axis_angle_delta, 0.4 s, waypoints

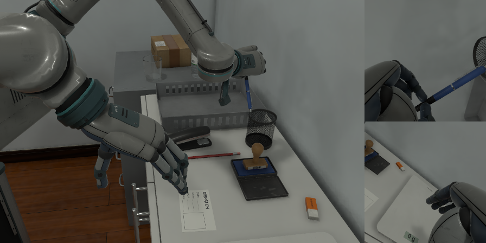R 480 -139 1060, 0 0 -100, 93 36 0, 93, tips 15 -10 122, 21 103 119, 4 105 123, -13 105 119, -28 102 98. L 577 381 1021, -24 81 -54, -91 -39 -17, 0, tips 17 -38 104, 19 -56 104, 7 -32 73, -8 -29 67, -17 -31 59. Camera 631 -464 1378, -23 82 -53, 96 27 1

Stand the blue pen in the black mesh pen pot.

right position: 0.0 0.0 0.0; thumb: 0.0 0.0 0.0
left position: 6.0 2.7 0.9; rotation: 0.55 0.53 -0.65 23.7; thumb: 0.0 -0.4 -0.2; index: 0.0 0.4 -0.2; middle: 0.0 0.0 0.0; ring: 0.0 0.0 -0.2; little: 0.0 0.0 0.1
